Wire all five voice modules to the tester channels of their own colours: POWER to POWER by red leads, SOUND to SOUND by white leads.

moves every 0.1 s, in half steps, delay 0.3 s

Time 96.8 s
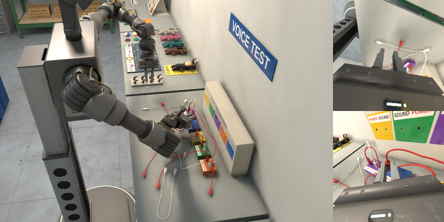C537 R533752577566530568572500430012e493702472 L471735638505594466597503522024e419641685

R500516500
R500520500
R499524498
R499532498
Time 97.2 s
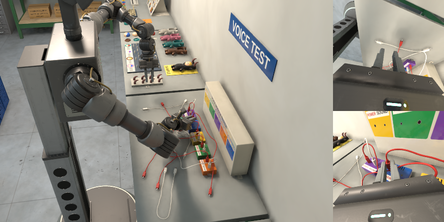C537 R533755577566530568572500430012e492704473 L471735638505594466597503522024e419641685

R502536499
R502532499
R502526499
R502514499
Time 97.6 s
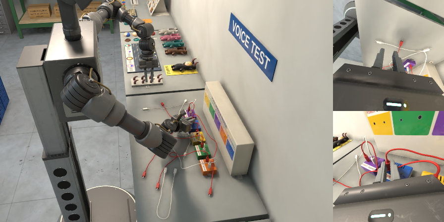C537 R533757577567528569572501430012e490705474 L471735638505594466597503523024e419641685

R502502499
R502498499
hold
hold
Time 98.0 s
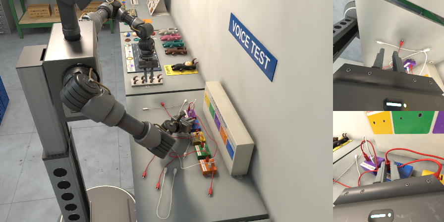C537 R533758577567528569572501430012e489706475 L471735638505594466597503523024e419641685

hold
hold
R500498497500500500512
hold
